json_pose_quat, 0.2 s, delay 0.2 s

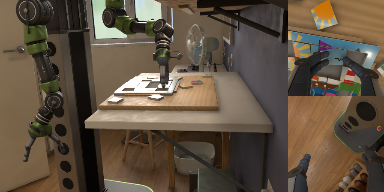R -105 -266 669, -8 11 -99, 67 74 3, 126, tips 0 -75 146, 12 74 147, -12 74 147. L 331 47 912, -2 7 -100, 20 -98 -7, 33, tips 0 26 145, 12 -25 146, -12 -25 146. Base. Camera 669 -1126 1166, -34 91 -25, 94 33 -5
{"right": {"position": [-0.105, -0.266, 0.669], "rotation": [0.055, -0.359, -0.931, -0.035], "gripper": 0.126, "thumb": [0.000, -0.075, 0.146], "index": [0.012, 0.074, 0.147], "middle": [-0.012, 0.074, 0.147]}, "left": {"position": [0.331, 0.047, 0.912], "rotation": [0.035, -0.994, -0.101, 0.005], "gripper": 0.033, "thumb": [0.000, 0.026, 0.145], "index": [0.012, -0.025, 0.146], "middle": [-0.012, -0.025, 0.146]}, "base": [0.000, 0.000, 0.000]}

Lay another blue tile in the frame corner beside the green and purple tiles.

{"left": {"position": [0.332, 0.048, 0.919], "rotation": [0.035, -0.994, -0.104, 0.005], "gripper": 0.039, "thumb": [0.000, 0.028, 0.145], "index": [0.012, -0.027, 0.146], "middle": [-0.012, -0.027, 0.146]}}
